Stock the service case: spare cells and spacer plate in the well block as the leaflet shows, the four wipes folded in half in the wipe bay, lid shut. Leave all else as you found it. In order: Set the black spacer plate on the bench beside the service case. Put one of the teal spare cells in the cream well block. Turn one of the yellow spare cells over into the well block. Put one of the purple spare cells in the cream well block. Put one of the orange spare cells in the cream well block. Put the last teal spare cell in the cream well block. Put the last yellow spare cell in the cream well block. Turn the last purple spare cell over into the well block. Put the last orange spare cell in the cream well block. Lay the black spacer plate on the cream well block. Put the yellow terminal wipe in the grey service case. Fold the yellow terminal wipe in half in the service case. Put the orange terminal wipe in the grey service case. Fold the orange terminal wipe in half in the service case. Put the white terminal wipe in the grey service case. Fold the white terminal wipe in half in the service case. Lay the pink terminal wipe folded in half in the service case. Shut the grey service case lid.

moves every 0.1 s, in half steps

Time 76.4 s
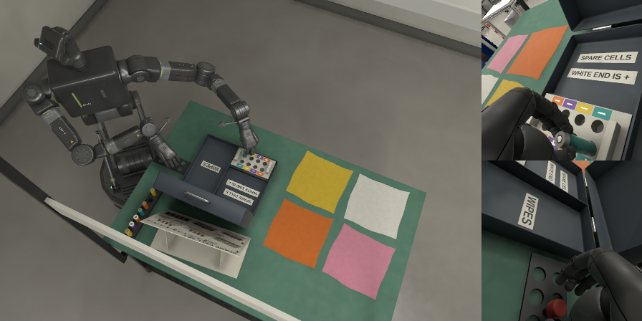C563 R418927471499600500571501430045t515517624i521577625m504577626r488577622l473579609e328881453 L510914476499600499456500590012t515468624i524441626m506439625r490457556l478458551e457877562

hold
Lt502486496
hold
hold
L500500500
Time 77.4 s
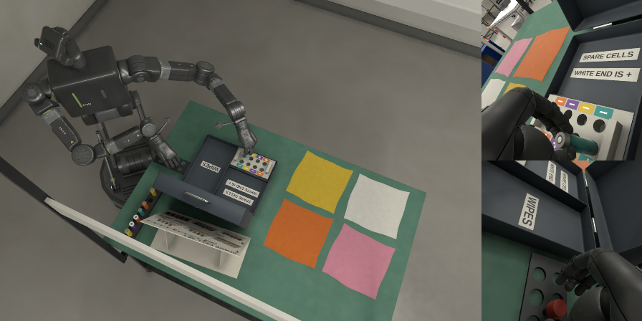C563 R418928471499600500571501430045t515517624i521577625m504577626r488577622l473579609e328881453 L509914476507600499456504590013t515468624i524441626m506439625r490457556l478458551e456878564

L486496500499500484500
L489498500499500484500
L492498500500500486500
L490498498500500489500
L493496499499500493500
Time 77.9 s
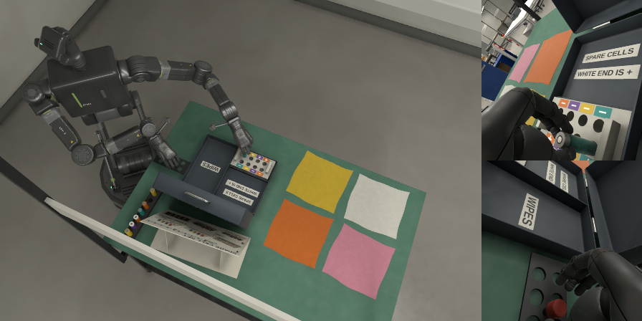C563 R418928471499600500571501430045t515517624i521577625m504577626r488577622l473579609e328881453 L507914476520598498457511590013t515468624i524441626m506439625r490457556l478458551e453881568

hold
hold
Lt501485496i498510497
hold
R497498500 L497500500
L497502500
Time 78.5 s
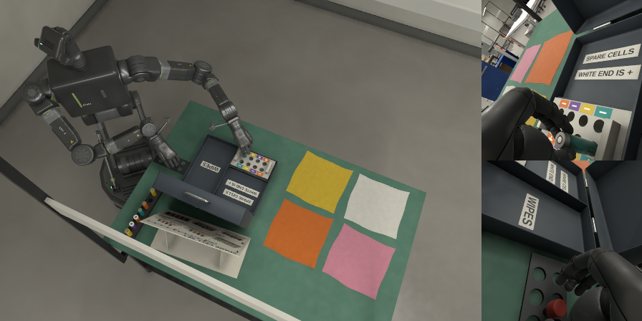C563 R418927471500600500571501430045t515517624i521577625m504577626r488577622l473579609e328881453 L507914476521598498457511590013t515468624i524441626m506439625r490457556l478458551e452882568

L497504500
L499504499
L499502499
hold
hold
L497500500
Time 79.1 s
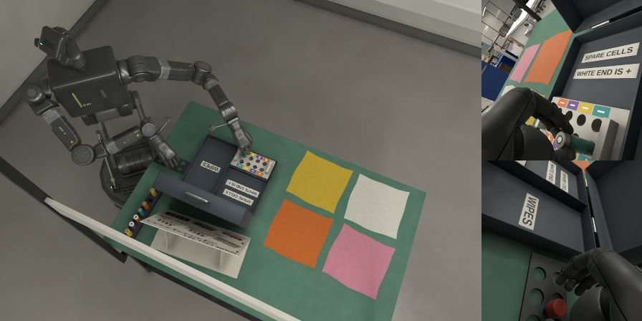C563 R418927471499600500571501430045t515517624i521577625m504577626r488577622l473579609e328881453 L507915476521598498457511590013t514468624i524441626m506439625r490457556l478458551e452882568

L497504500
L499506499
L499508499
L499510499
L497510500
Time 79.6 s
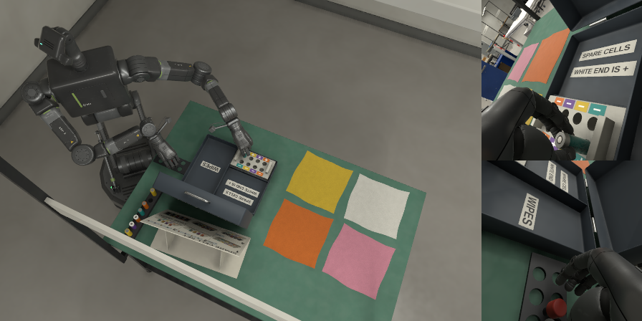C563 R418927471499600500571501430045t515517624i521577625m504577626r488577622l473579609e328881453 L507918476521598498457511590013t514468624i524441626m506439625r490457556l478458551e452883568

L497506500
L499504499
hold
hold
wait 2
L497498500t501489497i499507497m500505498
